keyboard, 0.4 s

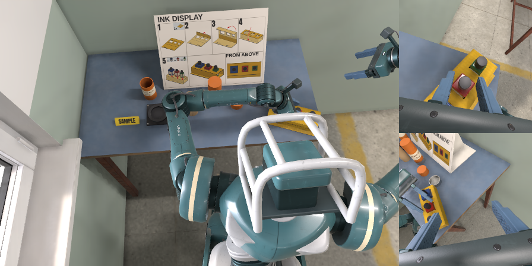R 491 870 655, -57 74 36, 53 -1 85, 90. L 325 1013 571, 69 71 13, 18 1 -98, 40. Base. Camera 1094, -4 90 43, 100 4 0

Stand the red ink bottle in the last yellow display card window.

L> a6 r43 s6 z11
